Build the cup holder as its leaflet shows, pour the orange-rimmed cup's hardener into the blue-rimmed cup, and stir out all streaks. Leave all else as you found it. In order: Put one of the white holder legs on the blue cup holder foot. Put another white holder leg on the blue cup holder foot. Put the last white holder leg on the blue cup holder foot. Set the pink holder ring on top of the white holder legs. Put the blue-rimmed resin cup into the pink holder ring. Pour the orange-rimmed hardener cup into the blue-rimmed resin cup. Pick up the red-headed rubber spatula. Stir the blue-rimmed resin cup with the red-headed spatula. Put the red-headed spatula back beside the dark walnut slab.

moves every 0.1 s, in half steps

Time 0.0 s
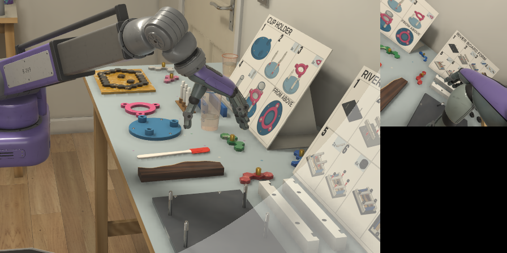C522 R516622557500600500598500519093t515490622i521603619m504605623r487605619l472601598e474581565

R500498502
E491496
E471488
E451479
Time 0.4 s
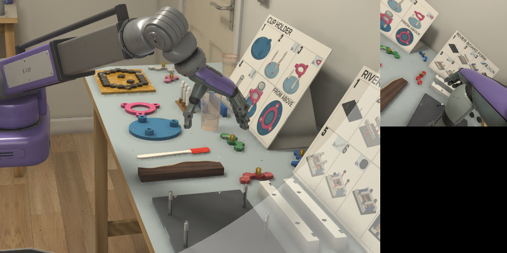C522 R516622557500600500598500519093t515490622i521603619m504605623r487605619l472601598e474581565

E445477
E460483
R498498500
hold
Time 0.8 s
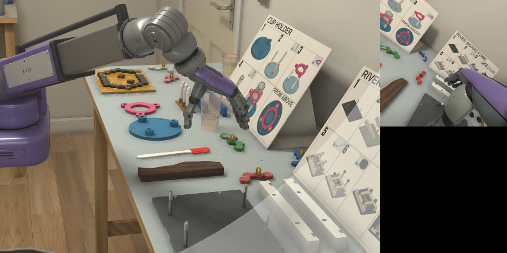C522 R516622557500600500598500519093t515490622i521603619m504605623r487605619l472601598e474581565

hold
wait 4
R501500502
Re500500500
hold
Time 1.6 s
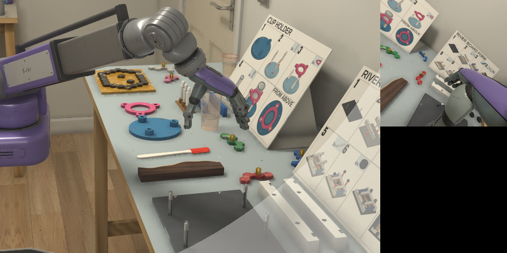C522 R516622557500600500598500519093t515490622i521603619m504605623r487605619l472601598e474581565

R498500501e498498501
Re498498501
Re498496501
Re500498500
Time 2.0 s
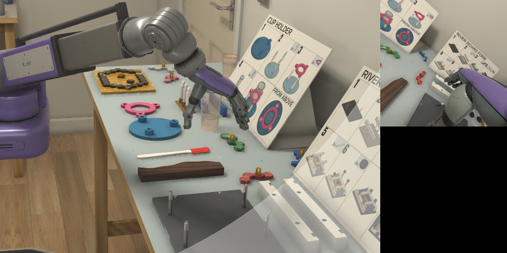C522 R516622556500600500598500519093t515490622i521603619m504605623r487605619l472601598e474581565

Re501496504
Re499494502
Re499494502
Re496492501
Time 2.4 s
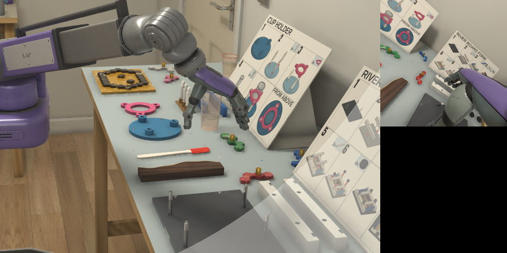C522 R516622556500600500598500519093t515490622i521603619m504605623r487605619l472601598e474580565

Re499494502
Re501496502
Re499492502
Re499492502
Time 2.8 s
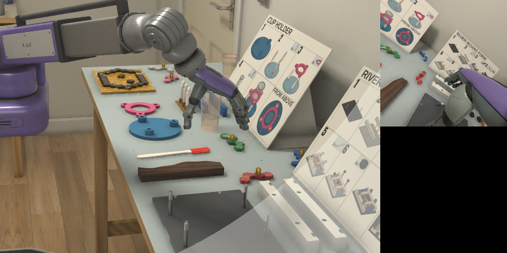C522 R516622556500600500598500519093t515490622i521603619m504605623r487605619l472601598e474578566

Re499492502
Re499494502
R499496502e498494501
Re500496500
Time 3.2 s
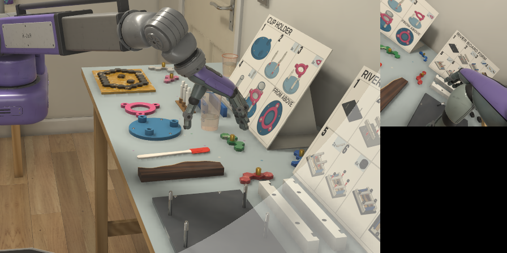C522 R516622557500600500598500519093t515490622i521603619m504605623r487605619l472601598e473577566

Re500496500
hold
Re502498501
hold
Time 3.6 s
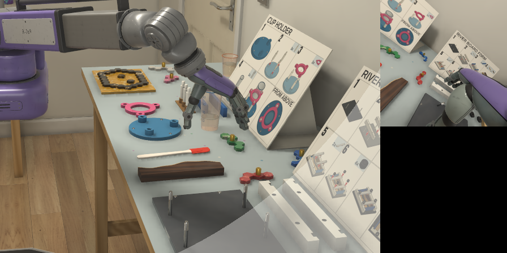C522 R516622557500600500598500519093t515490622i521603619m504605623r487605619l472601598e473577566

hold
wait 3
Rr500499500
Ri501500500m501500500r500482503l500494503
Ri502500500m502500500r501452496l501474507
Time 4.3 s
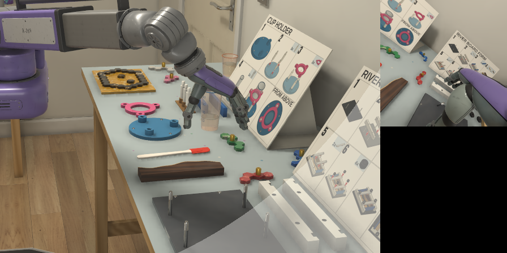C522 R516622557500600500598500519093t515490622i521603619m504605623r487600621l472600599e473577566

Ri502500500r502439475l507445495
Rr503450462l509442475
Rr503474464l507463469
Rr501491480
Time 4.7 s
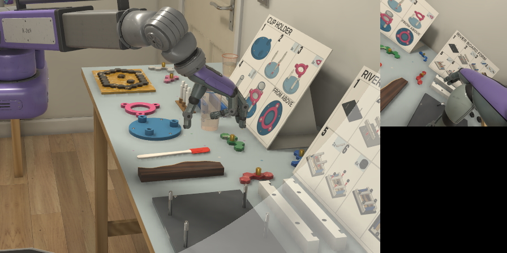C522 R516622557500600500598500519093t515490622i523603619m506605623r490534587l479537582e473577566

Rr501497492l503496489
R501498504t500502500i500499501m500498500r500499497l502498494
R507500517t500505500i500496502m500495500
R516502535t500508500i500493502m500492500
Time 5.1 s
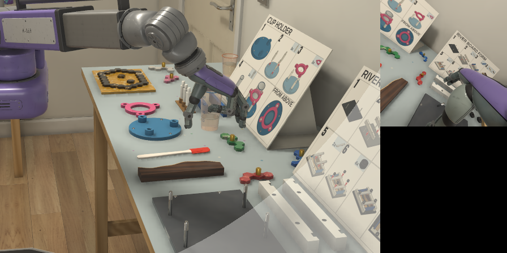C522 R517622558500600500598500519093t515492622i523602620m506603623r491531579l481533571e474577567

R527506561t500510500i500491503m500490500
R537510583t500511500i500490502m500489500
R547512603500498500500t500511500i500492502m501489500
R551514610t500511500i500491501m501489500
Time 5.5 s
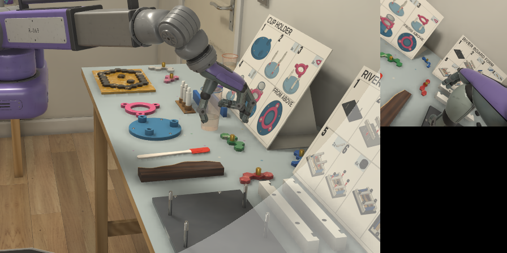C522 R522624570500600500598500519073t515504622i523591622m506591623r491531578l481533570e479578580

R552514614t500509500i500491500m500489500
R554514616t500506500i500489500m500489500
R552514616499498498500t500505500i500490500m500489500
R552514614t500505500i500489500
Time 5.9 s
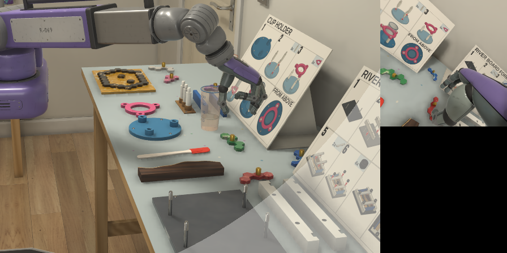C522 R534627595500600500598501520047t515515622i523578623m506575623r491531578l481533570e487581600

R547512605t500506500i500495500m500495500
R542510594502498499500t500507500i500495500m500496500
R532506570t500507500i500497500
R521504548t500502499i500495500m500496499r500500499
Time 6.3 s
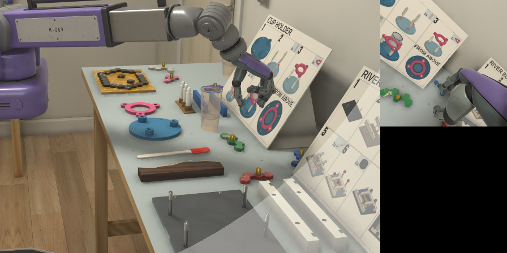C522 R543630614499600500598501521032t515523622i523570623m506569623r491531578l481533570e494583615

R511502526t501515495i499489498m499490497r500499496l501499498
Rt500502500i501500500m500501500r500500499l501500500
Rt500507499i500498500m500499500r500500499l501500500
Rt499496502i501505501m500505502r500500501l501500502
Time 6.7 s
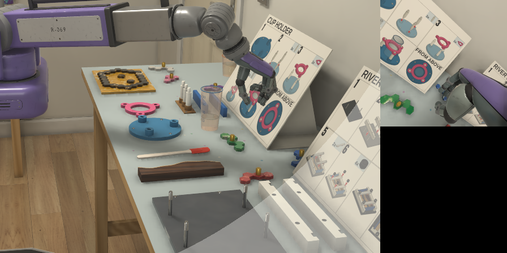C522 R544630617500600500598500522021t516530621i524565623m506566622r491531577l482532569e495584618

Rr500500501
hold
Rm500501500
R498496499t500499500
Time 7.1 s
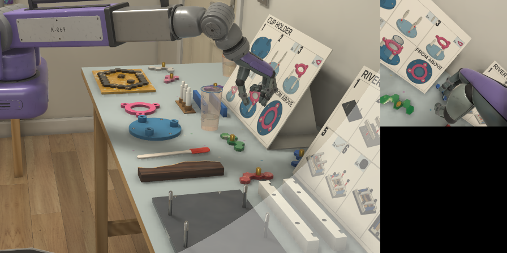C522 R544630617500600500598500522026t515527622i524568623m506568623r491531579l482532571e495584618

hold
hold
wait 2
B496504498
B490511494
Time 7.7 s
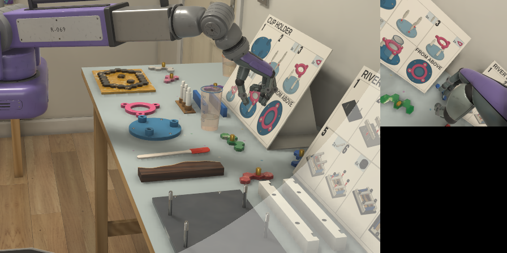C522 R544630617500600500598500522027t515527622i524568623m506569623r491531579l482532571e494584618

B483520490
B476528487
B470534484
B465539480
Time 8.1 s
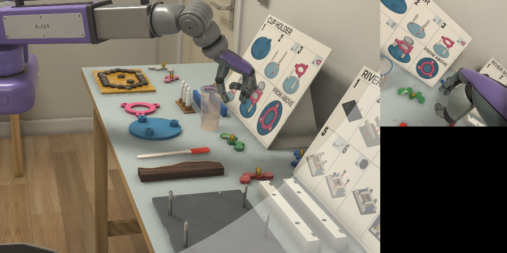C522 R529630619500600500598500518027t515527622i524568623m506569623r491531579l482532571e480583622

B461544478
B459548476
R499498503 B457551475
B456551475
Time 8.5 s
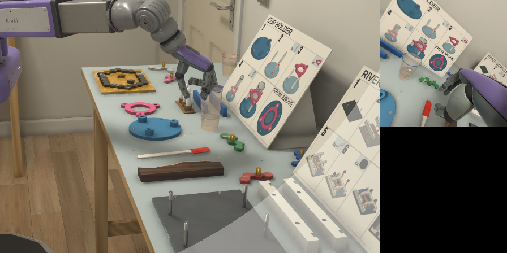C522 R505630625500600500599500511027t515527622i524568623m506569623r491531579l482532571e456584631

B456551475
B459548477
B462544478
B467538481
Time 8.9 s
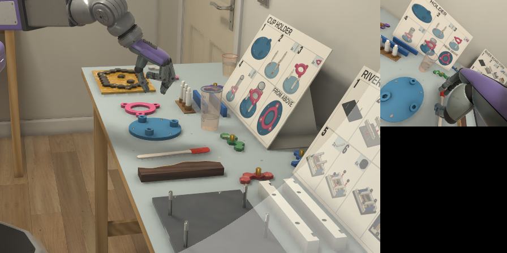C522 R479630633500600500600500504027t515527622i524568623m506569623r491531579l482532571e432584642

B472532484
B477525487
B484518491
B491510495
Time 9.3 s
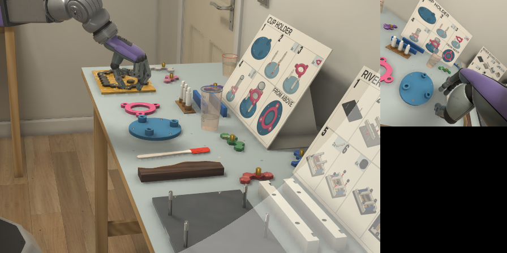C522 R466629638500600500600500500027t515527622i524568623m506569623r491531579l482532571e418584649

hold
hold
hold
hold
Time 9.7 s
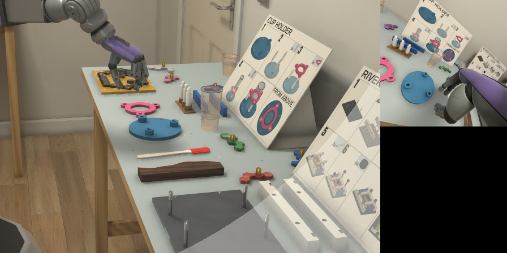C522 R465630638500600500600500499027t515527622i524568623m506569623r491531579l482532571e417584650

hold
R510500515
R523504531
R541508555
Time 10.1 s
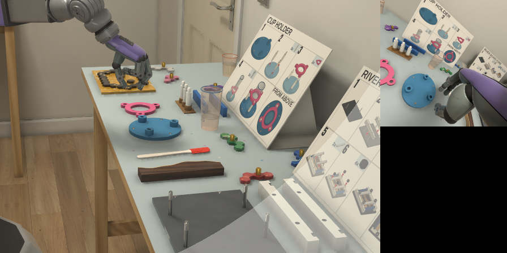C522 R468630642500600500600500499027t515527622i524568623m506569623r491531579l482532571e419584652

R554510571
R568512588500498500500
R573514595
R578514599
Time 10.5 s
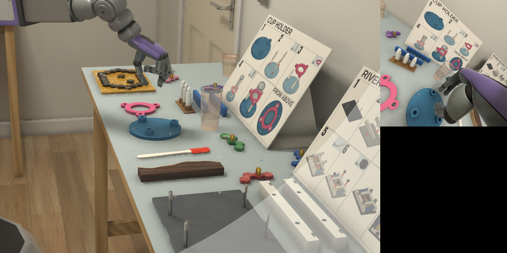C522 R481633659499600500600501500027t515527622i524568623m506569623r491531579l482532571e430586665

R579514601
R579514601501498497500
R575514598
R569512590
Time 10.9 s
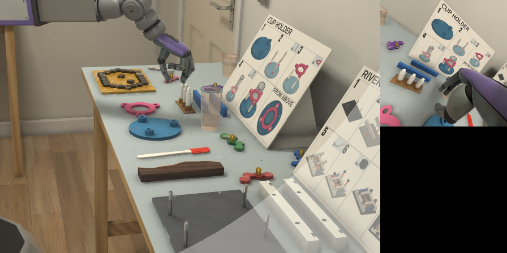C522 R495636676500600500600500501027t515527622i524568623m506569623r491531579l482532571e444589681

R562510582
R546508561
R531506540
R516502521
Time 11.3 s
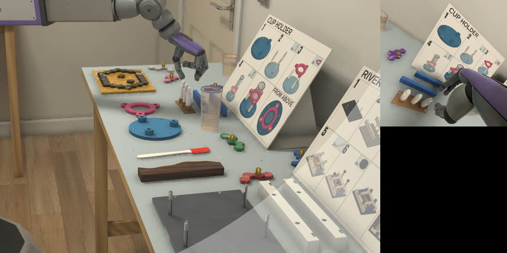C522 R506638690500600500600500501027t515527622i524568623m506569623r491531579l482532571e453590692

R505498509500498500500
hold
hold
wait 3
R496498497
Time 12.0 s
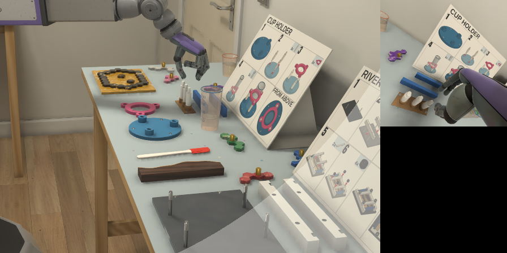C522 R506638691500600500600500502027t515527622i524568623m506569623r491531579l482532571e454590693

hold
hold
hold
R496510505
R494524510
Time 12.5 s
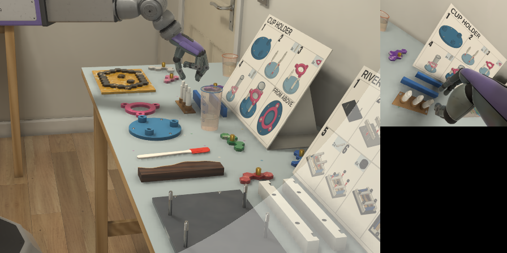C522 R505640691500600500600500502027t515527622i524568623m506569623r491531579l482532571e454591692

R494538510499500498500
R496544505
R497544499
R499542498
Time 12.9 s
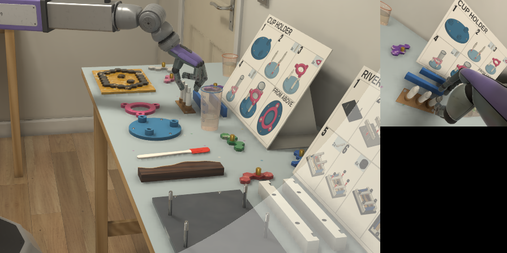C522 R505648692500600500600500502027t515527622i524568623m506569623r491531579l482532571e453598694

R499536498
R497530499
R497518499
hold
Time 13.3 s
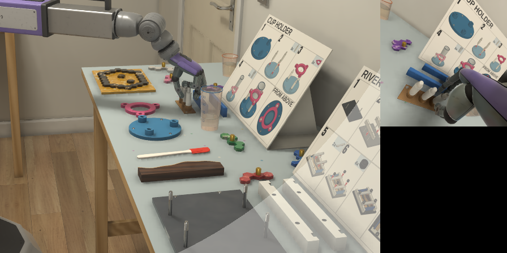C522 R505654692500600500600500502027t515527622i524568623m506569623r491531579l482532571e453604694

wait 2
Rt500503500i500495500m500496500
Rt500505501i500494500m500494500
Rt500504500i500493499
Rt500505500i500494499m500494500
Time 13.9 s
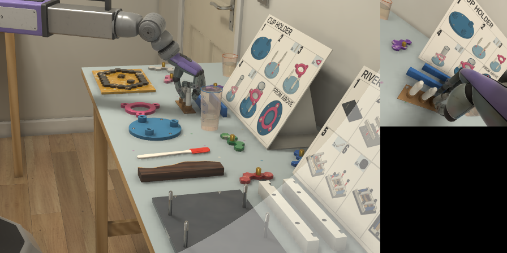C522 R505654692500600500600500502018t515531622i524562623m506563623r491531579l482532571e453604694

Rt500505500m500494500
Rt500505500m500495500
Rt500500499m500499500
Rt500504498i499498500m500498499r500500498l500500499
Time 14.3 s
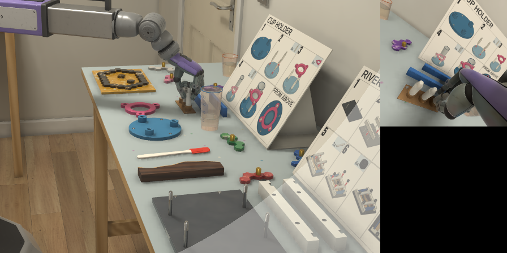C522 R505654692500600500600500502011t515533622i524559622m506559624r491531579l482532571e453604694

Rt501509496i499496499m500495497r500499496l501500497
Rt501512496i499494499m500494497l502499496
R498490501r500499496l502500496
R498476501m500494498r500499496l502500496
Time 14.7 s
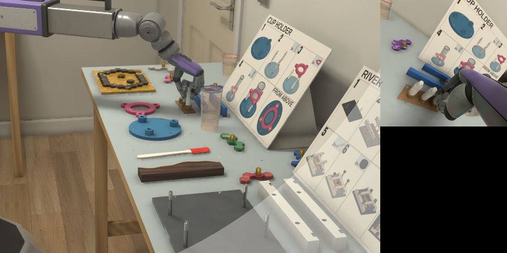C522 R505654692500600500600500502008t515535621i524558622m506558623r491530575l483531567e453603694

R497462499t501509497m500495498r500499496l501499496
R495454496500502500500t501508498i499497499m500496498r500499496l501499496
R488458482500504500500r500499496l501499496
R478470459500506500500r500499496l501500497
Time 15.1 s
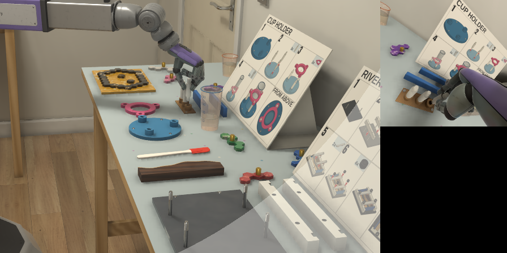C522 R504646691500600500600500500009t515534622i524558622m507558623r492529570l483530561e452597693

R463480431500510500500r500499496
R449488409500512500500r500500496l500501498
R442494395500514500500
R440498389500516500500
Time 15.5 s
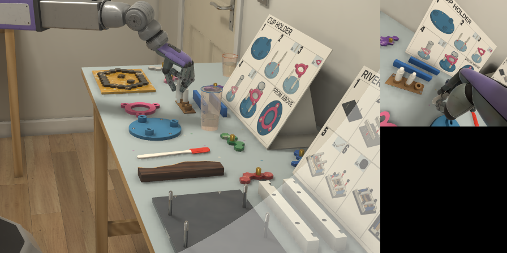C522 R496644674501600500600499493009t515534622i524558622m507558622r492529567l483531558e444595681

R440500387501516502500t501510497i499496499r500500497
R441500386499516503500t500508497i499497499m499496499r500500497
R446502391498516501500
R453506400498514501500t501509497i499496499l501500500
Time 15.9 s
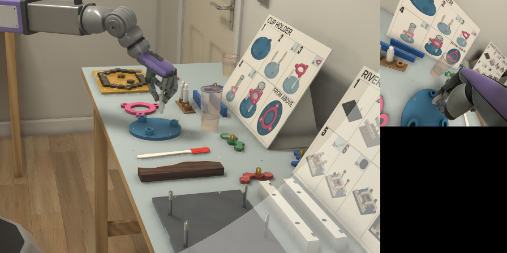C522 R485644652500600500598500482009t515535622i524558622m506558623r492529565l483531557e435595665

R463508418500512500500t501510497i499494499m500495498r500500498
R474510439500508500500t501511496m500494497
R484508466498506501500
R491504484t500507497i500497499m500496498
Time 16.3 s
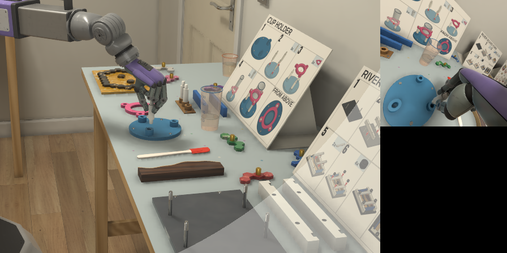C522 R480646640500600501597500476008t515535622i524558622m506558623r492529565l483531557e430597656

R496498497
Rl500500501
hold
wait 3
R501498502
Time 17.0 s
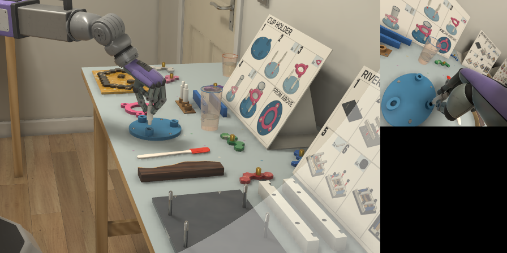C522 R479646639500600500597500475009t515534621i524558622m506558623r492529565l483531557e430597656

hold
hold
hold
R496508497
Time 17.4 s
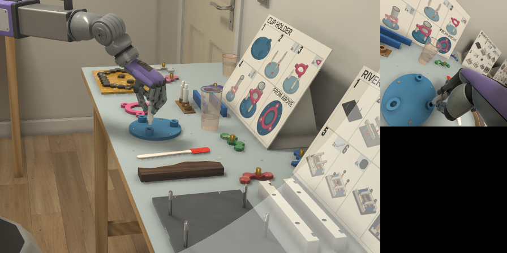C522 R480646639500600500597500475009t515534621i524558622m506558623r492529565l483531557e431597656

R495516496
R496522497
R497522499
R498522501
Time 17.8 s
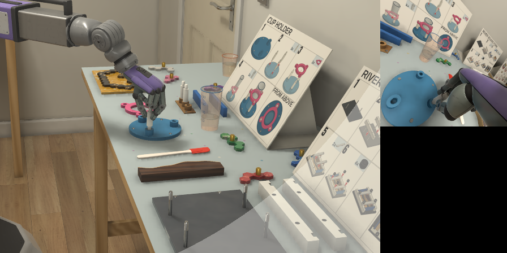C522 R479651638500600500597500475009t515534621i524558622m506558623r492529565l483531557e430600655

R498522501
hold
R498504501
Rt501509498i499497499
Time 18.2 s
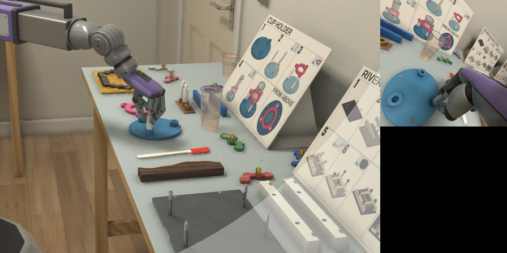C522 R479653638500600500597500475008t515534621i524557622m506557622r492529565l483531557e430603655

Rt501511497i499496499m500496498
Rt502512496m500495498
Rt501506498i499498499m500497499r500500499
R500502500500498500500t500499500i500499500m500499500r500500501l500500501
R500502500500496500500i500501500m500501500r499500500l500500499
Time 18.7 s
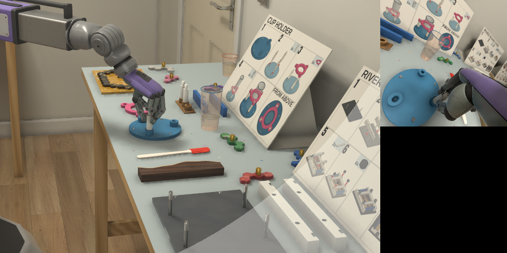C522 R479653638500600500597500476010t515533622i524558622m506558623r492528565l483531557e430603655

Rt500499500r500500499l500500499
R499490498500498500500t500499500i500501500m500502500r500500499l501500500
R499468498i500501500l500500501
R499450503t500495500i500505501m500506500r500500501
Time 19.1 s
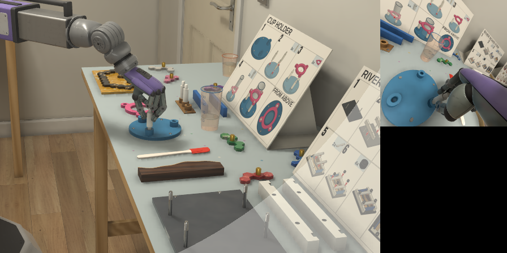C522 R479650638500600500597500477013t515532622i524559622m506560623r492528565l483531557e430601655

R499440507t500493500i500509501m500508500r500501505l500500506
R507448526i500508500m500507500r500501506l500500505
R519462553t500498500l500501507
R534478584500502500500r499500503l500500504
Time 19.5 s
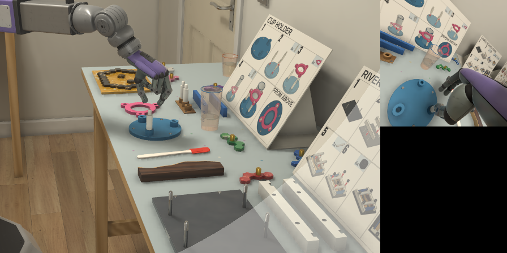C522 R482641645500600500597500477027t515526622i524568623m506568623r492529571l482531563e431593659

R542486609m500501500r499501503l500500506
R545492619r499501503l500500505
R544496617r500501503
R544500615502502499500r500501503
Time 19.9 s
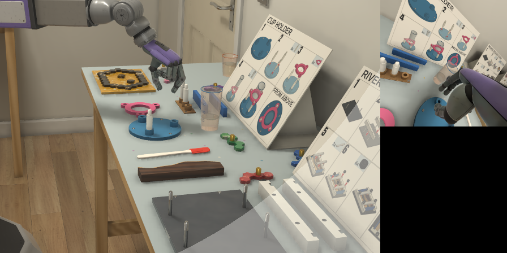C522 R490640668499600499597500476028t515526622i524568622m506569623r491531576l482531568e438592678

R544502617l500501502
R544504617r500501502
R544506617l500501502
R539512602
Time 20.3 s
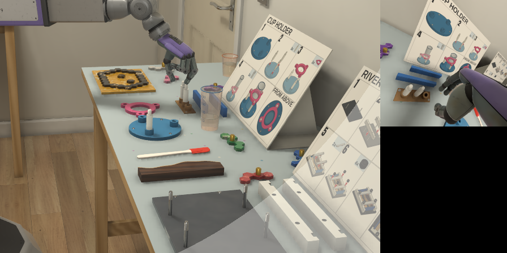C522 R499641691499600500597501475028t515526622i524568622m506569623r492532578l482532570e446592698

R528518578501502497500
R518530550
R508542523
R500550504
